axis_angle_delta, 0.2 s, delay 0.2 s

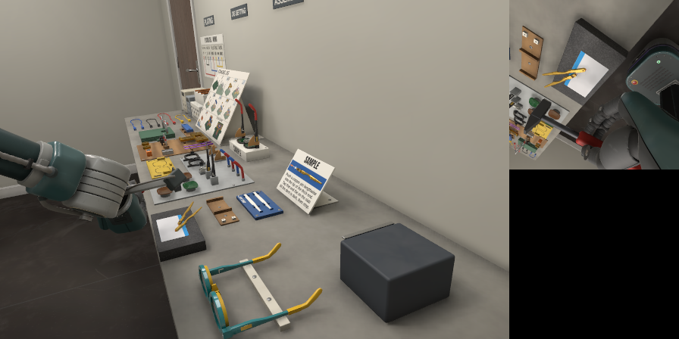R 401 -232 117, 14 99 5, 1 5 -100, 11, tips 15 33 125, 23 59 125, 5 59 124, -10 43 56, -22 42 51. Base. Camera 405 -908 382, 33 88 -35, 92 -37 -7

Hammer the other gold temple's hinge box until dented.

position: 0.4 -0.7 0.2; rotation: -0.73 -0.10 0.68 16.4; gripper: 0.1; thumb: 0.4 2.5 -0.9; index: -0.1 -1.0 -0.3; middle: 0.1 -1.5 -0.8; ring: 0.0 0.0 0.0; little: 0.0 0.0 0.0
base: 0.0 0.0 0.0
